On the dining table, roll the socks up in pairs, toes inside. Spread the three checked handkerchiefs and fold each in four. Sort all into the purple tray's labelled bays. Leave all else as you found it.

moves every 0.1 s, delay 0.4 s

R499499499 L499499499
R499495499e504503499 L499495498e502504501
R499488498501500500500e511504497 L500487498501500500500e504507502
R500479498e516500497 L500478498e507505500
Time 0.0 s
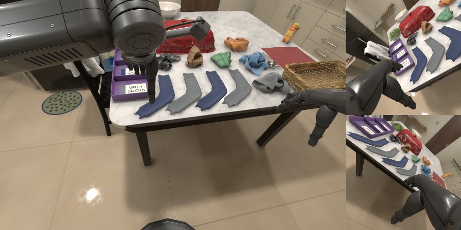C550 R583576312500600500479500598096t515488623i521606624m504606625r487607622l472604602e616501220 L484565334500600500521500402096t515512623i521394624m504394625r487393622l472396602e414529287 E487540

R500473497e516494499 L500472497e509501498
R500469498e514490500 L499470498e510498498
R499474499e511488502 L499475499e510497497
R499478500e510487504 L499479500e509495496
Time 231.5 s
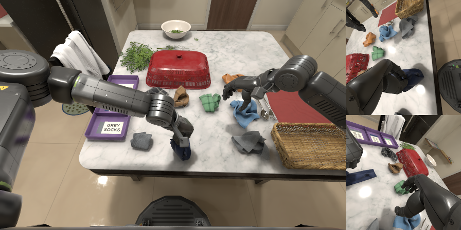C553 R556607348500600500443500582056t515511624i521582625m504583625r487583622l473585609e622574272 L503631319480597487417476449000t517454622i520440626m503443625r487449622l472446609e418550315 E500552

L501488507501498499500
L503477514501495498500
L504471517502494497500
L504471517502494497500
L503472517502493497500
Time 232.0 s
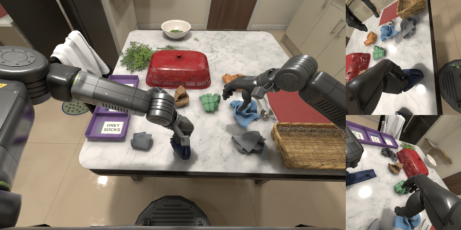C553 R556607348500600500443500582056t515511624i521582625m504583625r487583622l473585609e622574272 L503630319480597487418476449000t517454622i520440626m503443625r487449622l472446609e418549315 E500552

L502473517502493498500
L501474517502495498500
L500475517502496498500
L500475518502497497500e498488498
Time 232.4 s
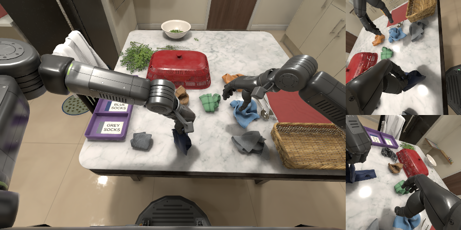C553 R556607348500600500443500582056t515511624i521582625m504583625r487583622l473585609e622574272 L505620326484598488421480442000t517454622i520440626m503443625r487449622l472446609e417545315 E500552

L500475518502497497500e499486498
L500475518502497497500
L500477517502497498500
L499478517503497498500
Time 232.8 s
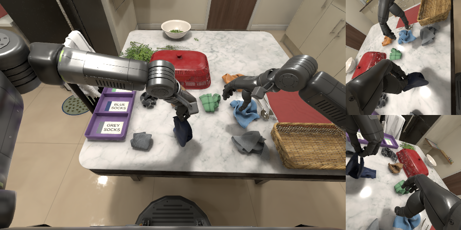C553 R556607348500600500443500582056t515511624i521582625m504583625r487583622l473585609e622574272 L506609334488599490425484435000t517454622i520440626m503443625r487449622l472446609e416539314 E500552

L499479517503497498500
L499486510
hold
hold
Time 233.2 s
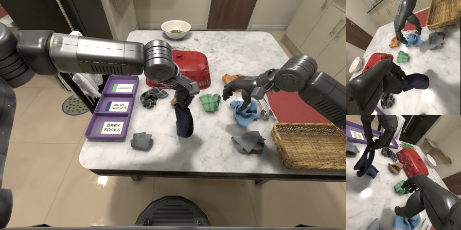C553 R556607348500600500443500582056t515511624i521582625m504583625r487583622l473585609e622574272 L507601341492599492427488432000t517454622i520440626m503443625r487449622l472446609e416536314 E500552

L499499499
hold
hold
hold
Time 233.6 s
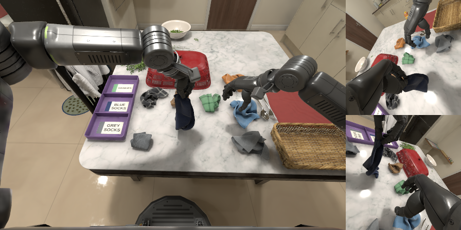C553 R556607348500600500443500582056t515511624i521582625m504583625r487583622l473585609e622574272 L507595346494600494429491430000t517454622i520440626m503443625r487449622l472446609e416534313 E500552

hold
hold
hold
hold
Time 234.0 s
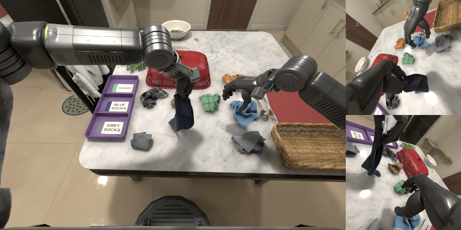C553 R556607348500600500443500582056t515511624i521582625m504583625r487583622l473585609e622574272 L507595346494600494429491430000t517454622i520440626m503443625r487449622l472446609e416534313 E500552

hold
hold
hold
hold
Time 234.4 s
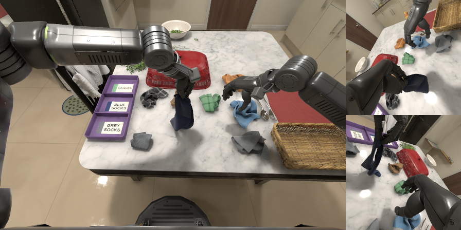C553 R556607348500600500443500582056t515511624i521582625m504583625r487583622l473585609e622574272 L507595346494600494429491430000t517454622i520440626m503443625r487449622l472446609e416535313 E500552

hold
hold
hold
hold
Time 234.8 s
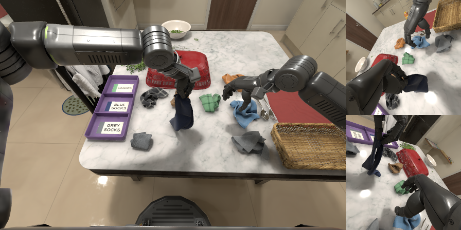C553 R556607348500600500443500582056t515511624i521582625m504583625r487583622l473585609e622574272 L507595346494600494429491430000t517454622i520440626m503443625r487449622l472446609e416535313 E500552

L499498499
L500490501
L501482503500501500500
L502478504500502500500
L502480505
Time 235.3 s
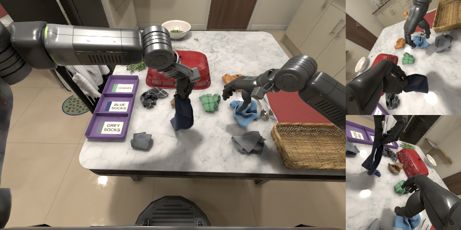C553 R556607348500600500443500582056t515511624i521582625m504583625r487583622l473585609e622574272 L507595346494600494429491430000t517454622i520440626m503443625r487449622l472446609e416534313 E500552

L503483507500501499500
L504487508500502499500
L504491509500502500500
L505493510
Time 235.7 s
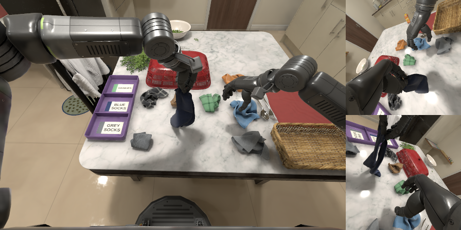C553 R556607348500600500443500582056t515511624i521582625m504583625r487583622l473585609e622574272 L508588348493600494428491431000t517454622i520440626m503443625r487449622l472446609e417532313 E500552

L507494512500501500500
L508495514500502500500e514498503
L509496515501502500500
L509496517501502500500
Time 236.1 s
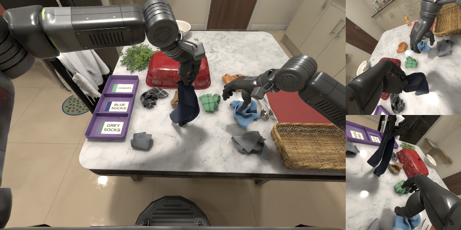C553 R556607348500600500443500582056t515511624i521582625m504583625r487583622l473585609e622574272 L510584352494600494426491433000t517454622i520440626m503443625r487449622l472446609e420531314 E500552

L511497518
L510498518500502499500
L507499512
hold
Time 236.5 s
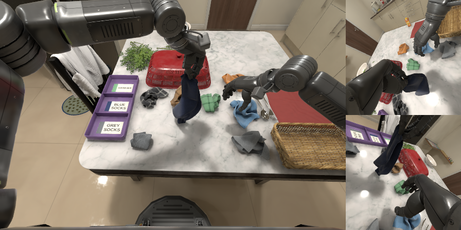C553 R555607348500600500443500582056t515511624i521582625m504583625r487583622l473585609e622574272 L514583357493600494425491435000t517454622i520440626m503443625r487449622l472446609e424531315 E500552

L499498499501500500500
hold
hold
hold
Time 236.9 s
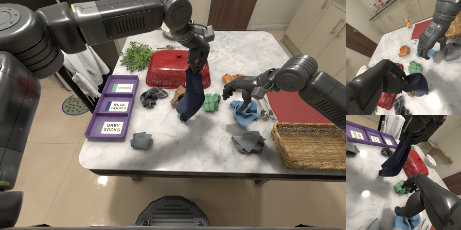C553 R555607347500600500443500582056t515511624i521582625m504583625r487583622l473585609e622574272 L518582364494600494423491436000t517454622i520440626m503443625r487449622l472446609e431533316 E500552

hold
hold
L496504493
L492508487
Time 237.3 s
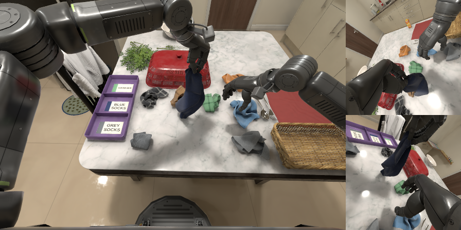C553 R555607348500600500443500582056t515511624i521582625m504583625r487583622l473585609e622574272 L517582364494600495423492436000t517454622i520440626m503443625r487449622l472446609e431533316 E500552

L490512483
L489513483
L489515483
L489516483
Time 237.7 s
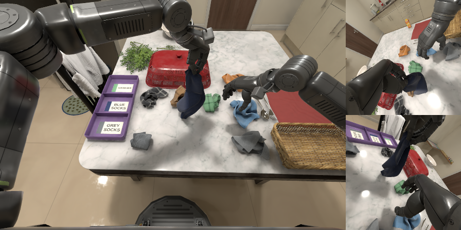C553 R555607347500600500443500582056t515511624i521582625m504583625r487583622l473585609e622574272 L517584362494600495423492436000t517454622i520440626m503443625r487449622l472446609e430533316 E500552

L489518482e486503497
L489520480500500499500e485504497
L489521480501500499500e485505497
L488523480501500499500
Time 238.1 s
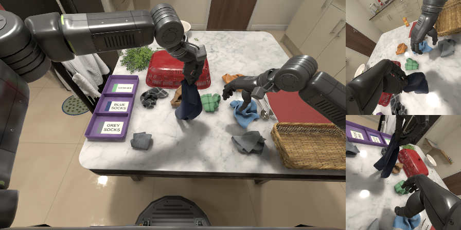C553 R555607348500600500443500582056t515511624i521582625m504583625r487583622l473585609e622574272 L513590356494600495423492436000t517454622i520440626m503443625r487449622l472446609e424535315 E500552

L488523480
L488522480501500499500
L489521480501500499500
L489522480501500498500
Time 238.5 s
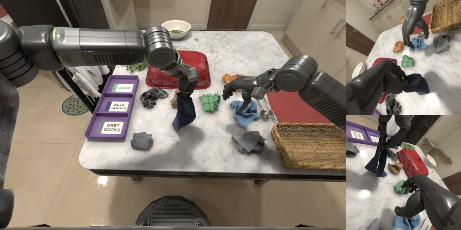C553 R556607347500600500443500582056t515511624i521582625m504583625r487583622l473585609e622574272 L508599347495600496423493436000t517454622i520440626m503443625r487449622l472446609e416537314 E500552

L488522481
L488522480501500499500
L488522480501500499500
L488523480501500498500
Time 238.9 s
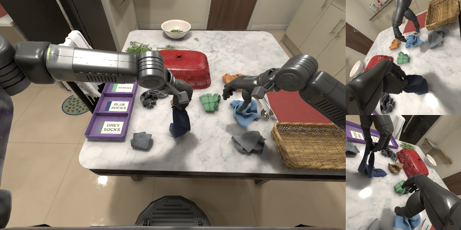C553 R556607348500600500443500582056t515511624i521582625m504583625r487583622l473585609e622574272 L504609340497600497423496436000t517454622i520440626m503443625r487449622l472446609e410543312 E500552

L488523480501500498500
L487524479e487518492
L487524479502500498500e486520490
L487526478503500497500e484523488
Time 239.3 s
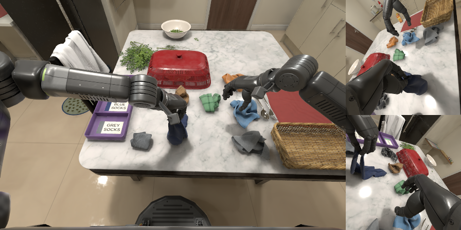C553 R556607348500600500443500582056t515511624i521582625m504583625r487583622l473585609e622574272 L499619332499600499423498436000t517454622i520440626m503443625r487449622l472446609e404550310 E500552

L486527478503500497500e483528485
L486527478503500497500e483528483
L487525479502500497500
L488523481502500497500
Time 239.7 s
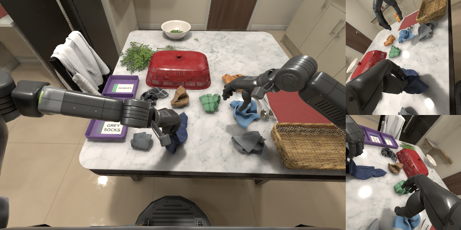C553 R556607348500600500443500582056t515511624i521582625m504583625r487583622l473585609e622574272 L495628325501600501423501436000t517454622i520440626m503443625r487449622l472446609e400556307 E500552

L489521483502500497500
L490519484502500498500
L491516486502500498500
L492515488502500498500
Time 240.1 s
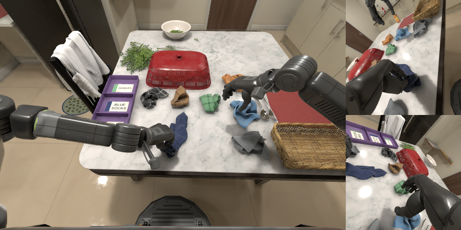C552 R556607348500600500443500582056t515511624i521582625m504583625r487583622l473585609e622574272 L490640316506600505423507436000t517454622i520440626m503443625r487449622l472446609e392570299 E500552

L493514489502500498500
L494512491
L496507494501500499500
hold
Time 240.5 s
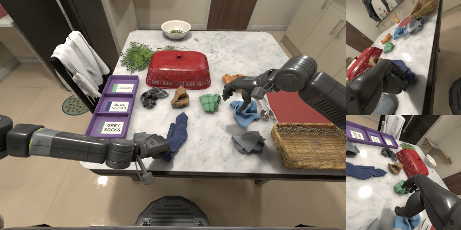C552 R556607348500600500443500582056t515511624i521582625m504583625r487583622l473585609e622574272 L486648310509599507424512437000t517454622i520440626m503443625r487449622l472446609e388577292 E500552

hold
hold
R496500501500502500500t501503500i500499500m500499500r500499500l500499500 Lt502479490i500519493
R492501502500505500500t501508500i500496500m500498500r500498500l500498500 L499500499t500491496i500512496m501504498r500496500l500497500
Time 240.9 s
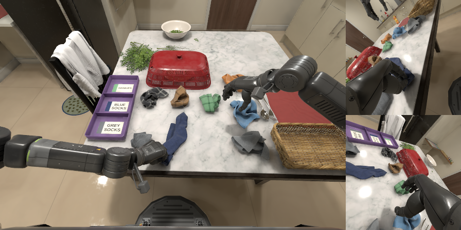C552 R556607348500600500443500582056t515511624i521582625m504583625r487583622l473585609e622574272 L485651308510599509424514437000t517454622i520440626m503443625r487449622l472446609e386580289 E500552

R489504504500506500500t500502500i500499500m500499500 L499501499t498506501i500504499m501499500r500493500l500494500
R487506504500506500500t500506500i500496500m500497500r500498500l500498500 Lt497510502i499501499m501498500r500493500l501494500
R486507505500506500500t500499500i500499500r500498500 L498500499t497514502i500498499m500495500r500493500l500494500
R485508505500506500500t499500500i500499500r500498500l500498500 L498500498t499510502i500497500m500497500r500497500
R483509506500506500500t500499500m500498500r500498500 L498500498t500507500i500495500m500495500r500495500l500495500
